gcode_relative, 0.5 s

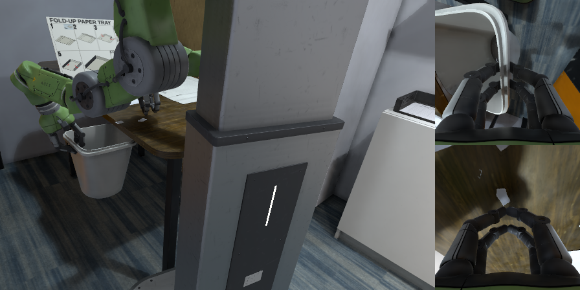R 508 30 784, 1 -12 -99, 100 6 0, 0, tips 18 -7 145, 18 5 144, -18 6 144, -18 -6 144. L 451 300 694, 9 -33 -94, -25 90 -35, 0, tips 18 4 145, 18 -9 146, -18 -7 146, -18 5 146. Base. Camera -501 335 1182, 76 -47 -44, -47 -88 12

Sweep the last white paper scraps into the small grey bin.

T1 G91 G1 X-6.4 Y42.9 Z-22.0 A-0.4 B-0.2 C-0.9 S5.8
T1 M100 (thumb) 0.0 -7.0 3.7
T1 M100 (index) 0.0 11.7 5.4
T1 M100 (middle) 0.0 10.2 4.5
T1 M100 (ring) 0.0 -10.0 4.5
T2 G91 G1 X-0.3 Y-0.5 Z0.4
M100 (base) -0.1 -0.3 -0.1
